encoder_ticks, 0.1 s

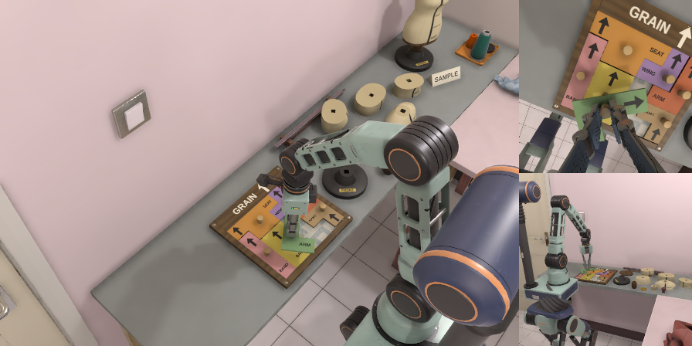R joints 4 10 -2 128 1 41 -45, 386 -39 103, 1 0 -100, 61 -79 0, 16. Torso joints 280. Base. Camera -40 602 1284, 40 -48 -78, -76 -65 0
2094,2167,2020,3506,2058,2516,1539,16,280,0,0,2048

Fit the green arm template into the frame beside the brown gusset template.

2146,2177,2038,3505,2042,2506,1294,0,280,0,0,2048
